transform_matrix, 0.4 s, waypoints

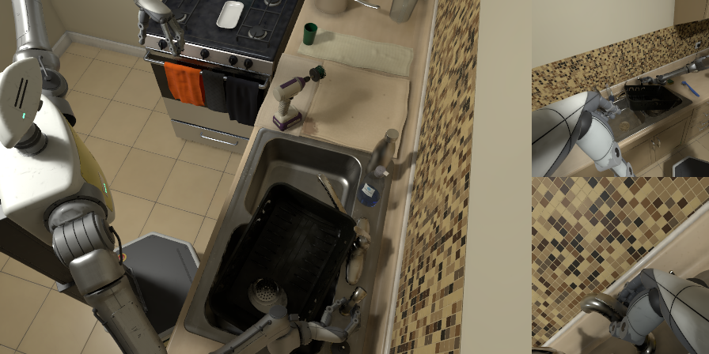R 622 -610 243, 91 38 -16, 39 -92 6, 25, tips 15 28 134, 24 69 136, 7 68 134, -12 63 131. L 430 251 639, -24 -25 -94, -65 76 -3, 104, tips 9 10 133, 25 -112 135, 6 -113 135, -11 -113 131. Camera 293 -690 1449, 23 43 -87, 88 -47 0
right matrix: 0.123 0.393 0.911 0.622 0.118 -0.918 0.380 -0.610 0.985 0.061 -0.159 0.243; gripper: 0.025; thumb: 0.015 0.028 0.134; index: 0.024 0.069 0.136; middle: 0.007 0.068 0.134; ring: -0.012 0.063 0.131
left matrix: -0.720 -0.650 -0.244 0.430 -0.601 0.760 -0.248 0.251 0.346 -0.032 -0.938 0.639; gripper: 0.104; thumb: 0.009 0.010 0.133; index: 0.025 -0.112 0.135; middle: 0.006 -0.113 0.135; ring: -0.011 -0.113 0.131

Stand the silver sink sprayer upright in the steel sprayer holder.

right matrix: 0.121 0.393 0.912 0.623 0.118 -0.918 0.379 -0.610 0.986 0.062 -0.157 0.243; gripper: 0.038; thumb: 0.014 0.021 0.134; index: 0.024 0.079 0.136; middle: 0.007 0.078 0.135; ring: -0.012 0.077 0.131
left matrix: -0.720 -0.650 -0.244 0.430 -0.601 0.759 -0.248 0.251 0.347 -0.032 -0.937 0.639; middle: 0.007 -0.113 0.135
